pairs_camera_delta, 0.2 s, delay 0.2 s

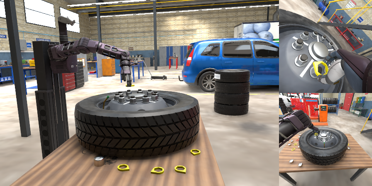R -68 -54 1410, 3 98 17, 13 17 -98, 37, tips 13 15 104, 20 64 105, 5 65 105, -9 35 49, -18 35 44. Base. Camera 463, -3 -98 -17

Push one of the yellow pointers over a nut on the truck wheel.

position x=+6 y=+11 z=-12 rotation rx=-0.3 ry=+2.1 rz=+0.2 grip=-15 thumb thumb_x=+1 thumb_y=+8 thumb_z=-1 index index_x=-1 index_y=-3 index_z=-1 middle middle_x=+0 middle_y=-3 middle_z=-1 ring ring_x=+0 ring_y=+0 ring_z=+0 little little_x=+0 little_y=-1 little_z=+1
